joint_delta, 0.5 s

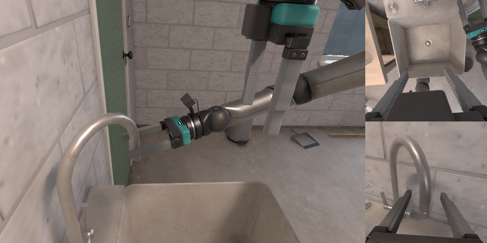R joints 26 49 -41 85 145 6 90, 598 -255 1104, 95 26 -17, 26 -97 0, 64. L joints 105 4 -83 78 103 -101 75, 394 -73 1290, 0 0 -100, 0 -100 0, 80. Torso joints 438. Camera 542 219 1433, -12 -87 -49, -99 10 7

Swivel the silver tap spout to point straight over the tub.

R512495491490501499498497
